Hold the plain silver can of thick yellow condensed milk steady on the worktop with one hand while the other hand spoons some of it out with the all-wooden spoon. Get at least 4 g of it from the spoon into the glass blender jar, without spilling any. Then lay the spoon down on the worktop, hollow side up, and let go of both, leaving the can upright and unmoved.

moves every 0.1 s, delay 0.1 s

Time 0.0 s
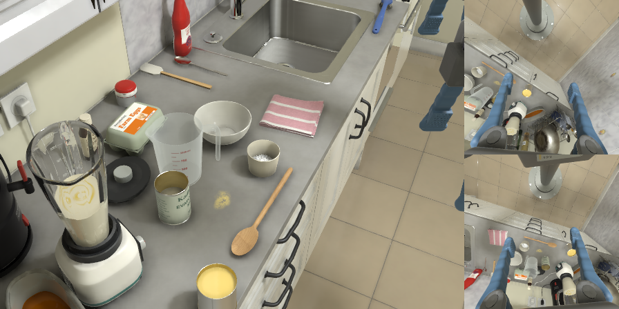C542 R584603424500600500500500400124e610570497 L567603359500600500501500400124e604571292

hold
R497502500500502499500 L497502501500501501500
R494506501500505498492 L492505502500501502500
R485514502500512496500 L482511504500503504500
R476523502499519494492 L471518506500504507500
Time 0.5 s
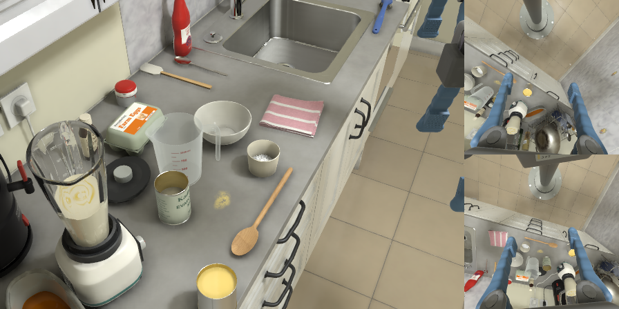C542 R582605425502600500494500400116e609571497 L564605360498600500499500400124e603571292

R466532503498527491500 L460526509500506510500
R459538503497533489491 L451531510501508513500
R455542504496536489500 L447534512501509514500
R453543504495537489492 L444535512502509515500
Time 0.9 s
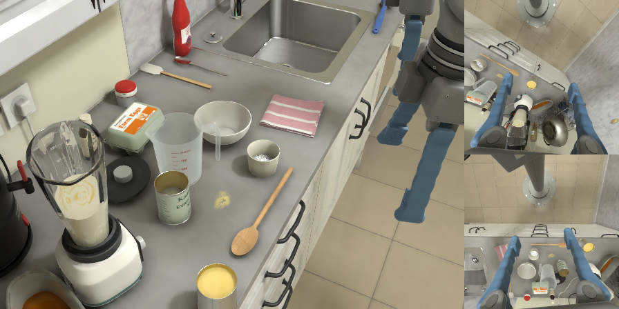C542 R569617426513599494459500409099e599580498 L549615363485599501491500400124e596577292

R453544504493537490500 L445535513502509515500
R452544503492538491492 L444535513503509515500
R452544503490538492500 L445536513503509515500
R452544502490538493492 L446538512504509515500
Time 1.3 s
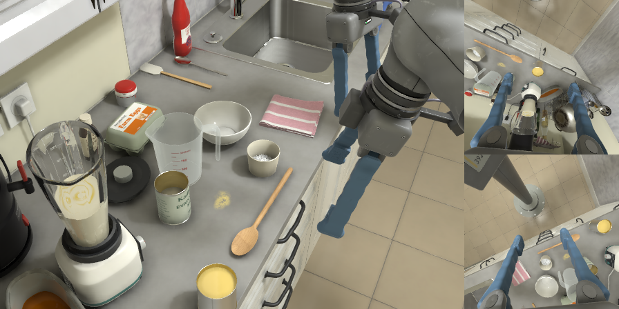C542 R553633427519596478423500436083e591595503 L529627368469595506480500402124e588586292

R452544503488537494500 L449540512504509515500
R453545502488537496491 L451541511505509515500
R453547503487538497500 L455544511505508515500
R453549503486538498490 L459547510505507515500
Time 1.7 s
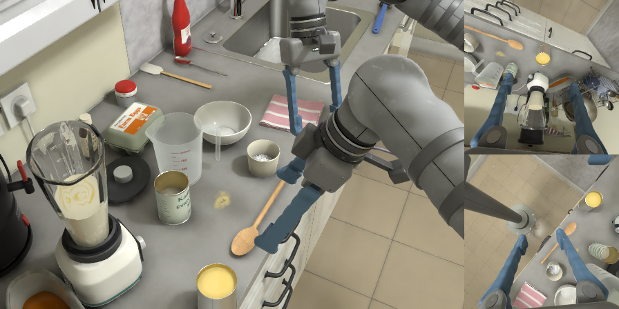C542 R536649428511590458403501476066e588612510 L512642372454588514470500405124e581598290

R454552503486538500500 L466550509505506515500
R456555503485537502491 L474552508506505515500
R464559502486534504500 L482553506506504514500
R474562501486530505494 L488553504505503513500
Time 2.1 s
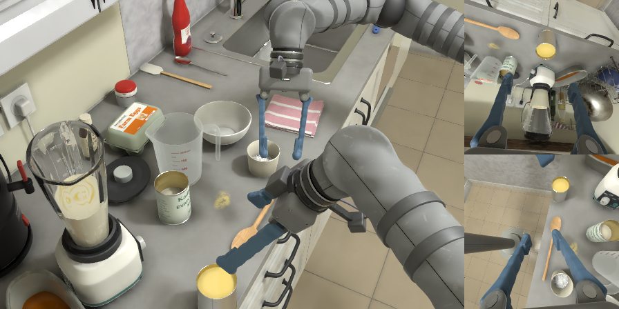C542 R521668429489582444402501520048e591630518 L502659375441578523464500407124e578611286

R484559500487523505500 L492549503505503511500
R492552500489517505500 L495544502504502509500
R497541499492512504500 L497534502503502507500
R500528500495508503500 L498523501502501505500
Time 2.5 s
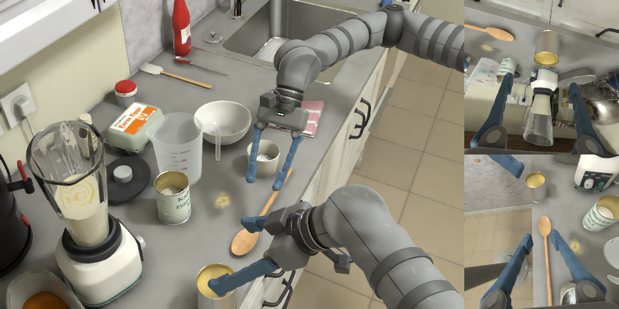C542 R516688429471573438410501543042e597645525 L499675376433569528462500408124e577623282

R500516500497505502500 L499513501
L499506500501500502500
hold
hold
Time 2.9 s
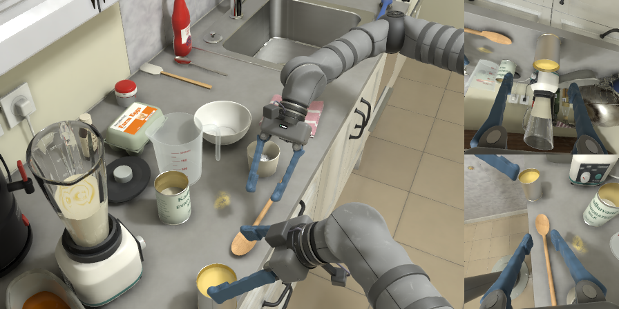C542 R516692429467571438412500547042e599648526 L499679376431567529461500408124e577626281

hold
R500500500500499500497 L500501500
R500502499 L499504500
R499505499500500500495 L497508500
R498510498 L495515500
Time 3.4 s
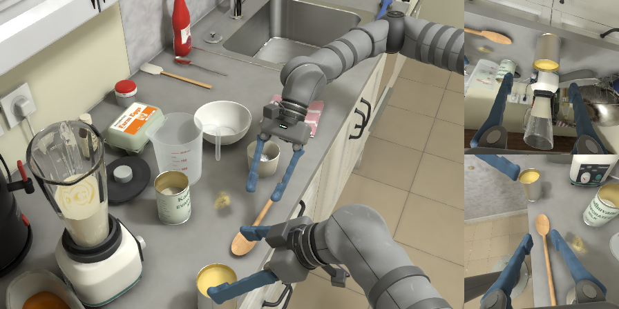C542 R516692429467571437411500546042e599648526 L499679376431567529461500408124e577627281

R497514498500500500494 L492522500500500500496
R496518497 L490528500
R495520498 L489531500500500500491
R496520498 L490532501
